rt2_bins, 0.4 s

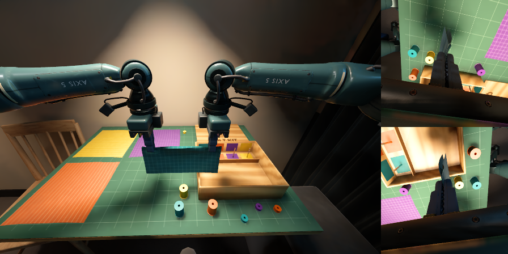R 426 -73 1001, 0 0 -100, -100 -4 0, 2. L 426 117 1002, -1 0 -100, 100 -2 -1, 2. Base. Head -1 31. Camera 119 -1 1257, 86 -1 -52, -2 -100 0

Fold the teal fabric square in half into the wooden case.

0 125 108 127 128 128 130 255 126 108 127 128 128 126 248 128 128 128 128 128
